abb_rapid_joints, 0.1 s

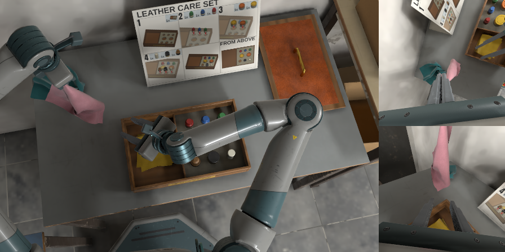R joints 101 39 -91 142 -126 61 -111, 513 -3 137, 51 57 -64, 73 -68 -2, 47. L joints 122 26 -87 85 106 -103 -1, 630 128 340, 24 1 -97, -86 -47 -21, 2. Torso joints 518. Base. Camera 145 -124 1264, 29 -6 -95, -17 -99 1
T_ROB_R: MoveAbsJ [100.8,39.3,-91.4,141.9,-125.9,61.1,-111.1], vmax, fine, tool0;
T_ROB_R: g_MoveTo 47.2;
T_ROB_L: MoveAbsJ [122.5,26.1,-86.5,85.4,105.7,-103.0,-0.6], vmax, fine, tool0;
T_ROB_L: g_MoveTo 2.3;
Set_torso [518.2];
Set_base [0.0,0.0,0.0];

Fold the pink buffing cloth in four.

T_ROB_R: MoveAbsJ [98.6,42.6,-91.4,143.9,-130.4,57.5,-113.8], vmax, fine, tool0;
T_ROB_R: g_MoveTo 50.2;
T_ROB_L: MoveAbsJ [125.1,27.7,-87.9,88.5,107.7,-101.9,-7.9], vmax, fine, tool0;
T_ROB_L: g_MoveTo 0.8;
Set_base [0.1,0.1,0.0];
